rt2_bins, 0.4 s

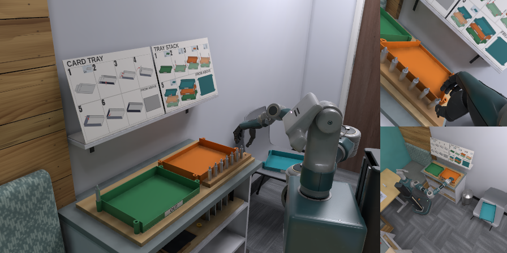R 297 -687 922, 20 -4 -98, 96 -20 20, 35, tips 15 22 125, 21 72 126, 4 72 125, -13 72 121, -28 74 109. Base. Camera 162 766 1566, 24 -90 -36, -97 -26 0

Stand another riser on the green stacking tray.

0 128 128 125 128 128 128 166 128 130 128 128 126 128 128 127 128 128 127 128 128 127 128 128 128 128
